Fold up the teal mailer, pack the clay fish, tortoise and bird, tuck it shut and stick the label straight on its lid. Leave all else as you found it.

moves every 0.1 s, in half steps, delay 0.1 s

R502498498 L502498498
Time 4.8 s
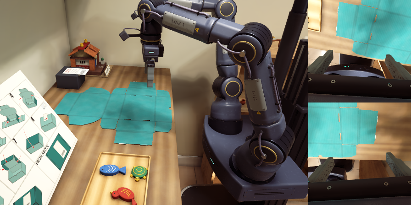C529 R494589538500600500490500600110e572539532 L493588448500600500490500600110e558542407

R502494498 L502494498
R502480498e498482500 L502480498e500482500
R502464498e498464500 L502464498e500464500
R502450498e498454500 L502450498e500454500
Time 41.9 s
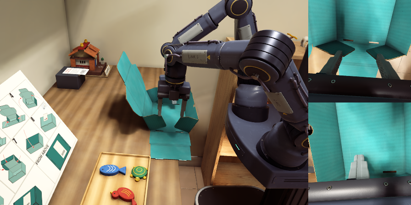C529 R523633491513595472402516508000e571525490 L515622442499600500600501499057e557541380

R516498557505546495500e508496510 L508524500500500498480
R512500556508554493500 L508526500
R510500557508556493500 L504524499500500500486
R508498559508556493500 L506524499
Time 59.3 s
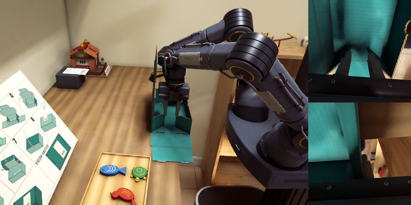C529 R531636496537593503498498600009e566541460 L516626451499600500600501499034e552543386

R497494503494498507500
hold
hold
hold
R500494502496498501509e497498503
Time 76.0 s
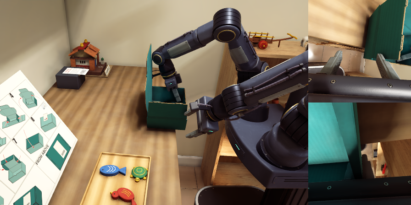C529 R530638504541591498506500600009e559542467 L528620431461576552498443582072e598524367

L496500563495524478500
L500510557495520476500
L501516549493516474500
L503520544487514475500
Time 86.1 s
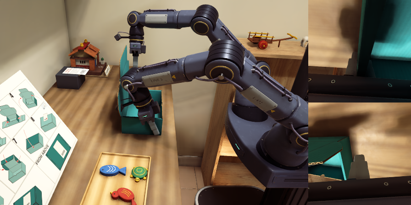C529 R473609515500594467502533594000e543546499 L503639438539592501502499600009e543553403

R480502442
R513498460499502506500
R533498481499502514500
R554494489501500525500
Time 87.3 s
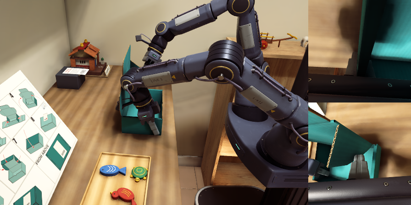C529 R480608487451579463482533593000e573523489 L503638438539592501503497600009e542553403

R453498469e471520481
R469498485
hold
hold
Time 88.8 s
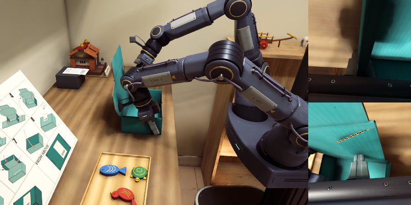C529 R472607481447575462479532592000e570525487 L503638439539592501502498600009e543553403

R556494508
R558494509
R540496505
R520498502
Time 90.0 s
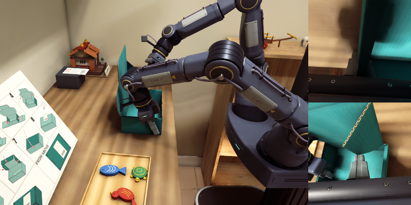C529 R484606483447575462479532592000e580520492 L503638439539592501502498600009e543553403

hold
R509498506500500502540e504498499 L509506498500500492517
R520498513500500502540e511494506 L509502498499500494500
R532498521500500500540e520490519 L507482497499500504500
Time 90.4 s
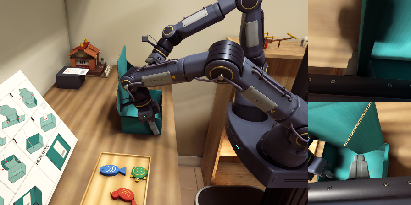C529 R485606484446575461479532592000e581519492 L503638439539592501502498600009e543553403

R538498531502496500540 L503456497500500518500
R541498538508476502540 L497426495500500537500
R535500545516454503540 L494412490500500547500
R524504548524432503540 L487420464501500543500
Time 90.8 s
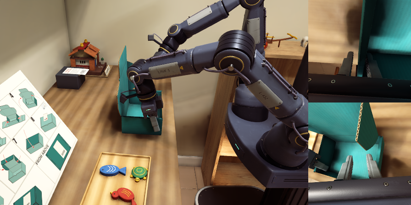C529 R492606490450576458468529590042e584518501 L503628438521598500502499600026e554538399

R517506551528418504531e448518521 L480438434501500531500
R511508552530412504500e438524513 L471462399500502516500
R507508551527414506500e438528511 L466478384501502506529
R507508553527414506500e441530509 L456490382500502500500
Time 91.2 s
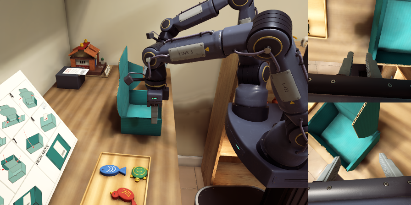C529 R495608501474584452421511561080e573522505 L498617422502600500503500600026e564532389

R506508555527414506500e445530508 L446498384500504500500
R505508544523430505500e458524505 L428514400500504500500
R505506532518448504500 L413528413500504500500
R503502515510472502500 L409542431500504500500
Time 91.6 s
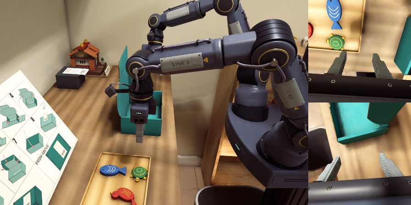C529 R496610512496592460401500510080e564527506 L484618399502600501506499600055e555541383

L414552442
L437554460500502502500
L464548478
L487528493
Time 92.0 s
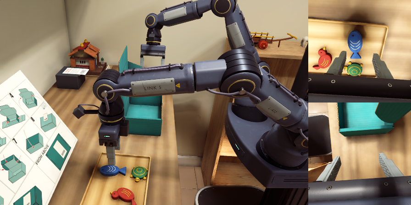C529 R496610513499593462400500502080e564527506 L468629388502600501508499600055e544556383

L498508500
hold
hold
hold
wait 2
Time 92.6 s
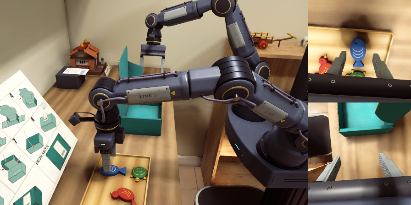C529 R496610513499593462400500502080e564527506 L467631387502600501508499600055e543557383

L504498501
hold
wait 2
L499508496500492500500
L495520493498482502500
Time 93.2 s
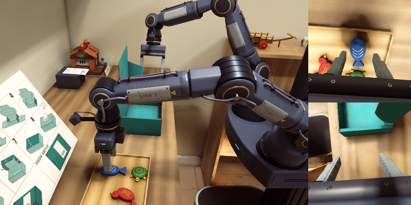C529 R496610513499593462400500502080e564527506 L467631387501600501508499600055e543557383

L495530493498484502500
L499534496500490502500
L500530498
L502520498
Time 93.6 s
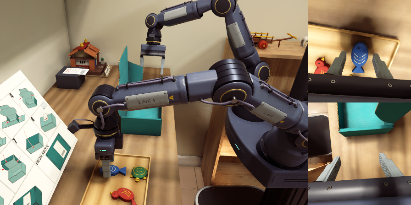C529 R496610513499593462400500502080e564527506 L466638386501600500497500600055e542559383

L502510500
hold
hold
L502498500500500500497
hold
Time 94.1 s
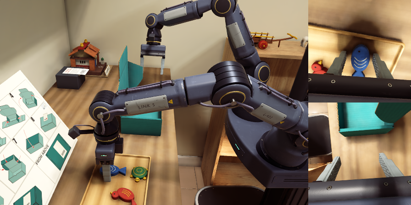C529 R496610513499593462400500502080e564527506 L466640386500600500497500600055e541560382

hold
L502498500500500500497
hold
L502498500500500500497
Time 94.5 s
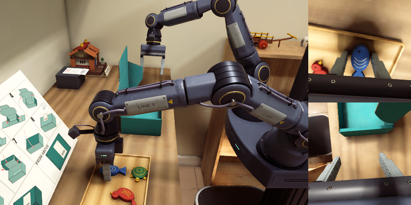C529 R496610513499593462400500502080e564527506 L466640386501600500497500600049e541560383

hold
L502500500500500500497
hold
L502498500500500500497
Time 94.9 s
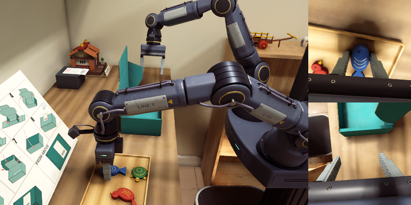C529 R496610513499593462400500502080e564527506 L466640386501600500497500600043e541560383

hold
L502498500500500500497
hold
L504498499500500502497
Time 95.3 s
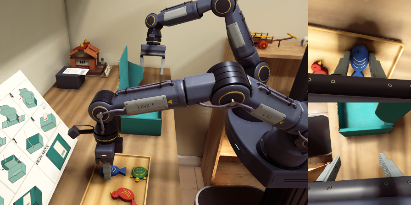C529 R496610513499593462400500502080e564527506 L466640386501600500497500600038e541560383

hold
hold
L500498500
L500488500
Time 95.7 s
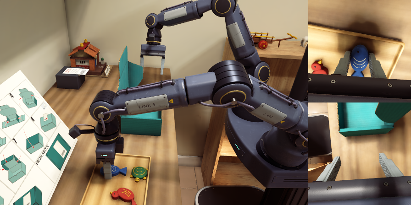C529 R496610513499593462400500502080e564527506 L466640386500600500497500600037e542560382

L502474500
L502446500
L502426500
L502424500
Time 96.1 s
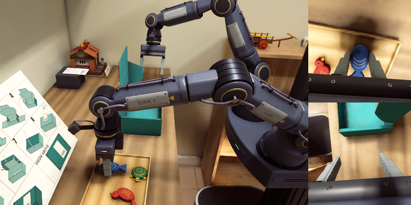C529 R496610513499593462400500502080e564527506 L466632386500600500497500600037e543556383

L502442500
L502470500
L502490500
hold
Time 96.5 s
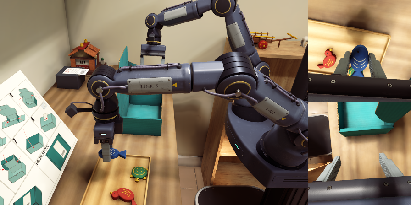C529 R496610513499593462400500502080e564527506 L466622386500600500497500600037e544555384

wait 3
L502498498
hold
hold
L504500499
hold
hold
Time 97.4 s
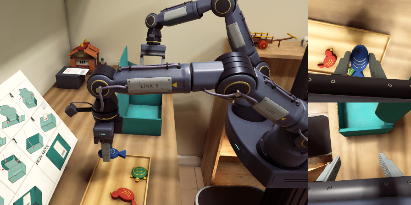C529 R496610513499593462400500502080e564527506 L466622386500600500497500600037e544555384

L507478504
L518458512
L547452531499500504500
L577460550501500506500e572416487
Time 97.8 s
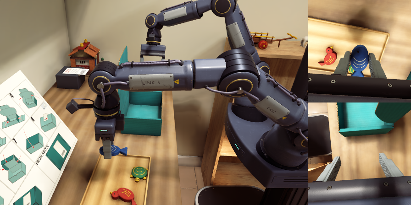C529 R496610513499593462400500502080e564527506 L467618387500600500497500600037e546552384

L596474566500500510500e585412488
L594490576500500510500
L572498592500500508500
L544498606500500508500
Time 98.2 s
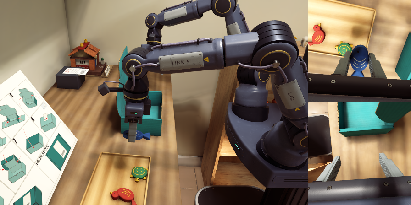C529 R496610513499593462400500502080e564527506 L487613402492600499497500600037e565532384

L513498618500500508500
L492498621500500508500
L481500625500500508500
L479500624500500508500
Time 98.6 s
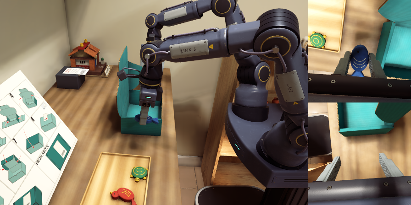C529 R496610513499593462400500502080e564527506 L488613427486599499497500600037e562532395

L479500624500500508500
L480504618500500508500
L481524606501500506500
L484548591
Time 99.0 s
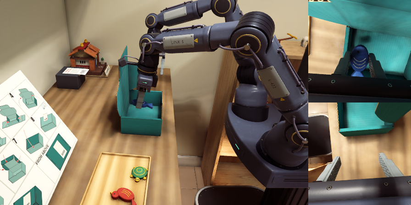C529 R496610513499593462400500502080e564527506 L483614453481598499496500600037e556538412

L490578557
L496596528
L501584506
L502560498
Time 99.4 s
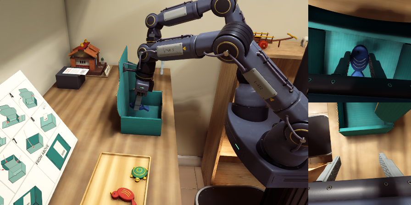C529 R496610513499593462400500502080e564527506 L481632464480598499496500600037e550546420

L503534497
L503520497
L502508498
hold
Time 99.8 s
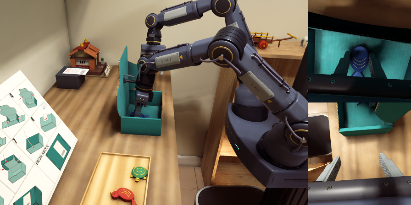C529 R496610513499593462400500502080e564527506 L481639464480598499496500600038e548548420

hold
L500498498500500502512
hold
hold
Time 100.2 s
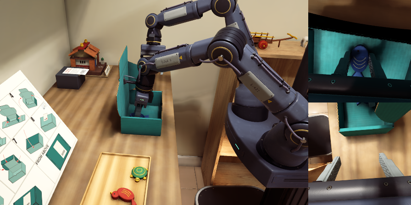C529 R496610513499593462400500502080e564527506 L481639464480598499496500600037e549548420

hold
L502498498
hold
hold
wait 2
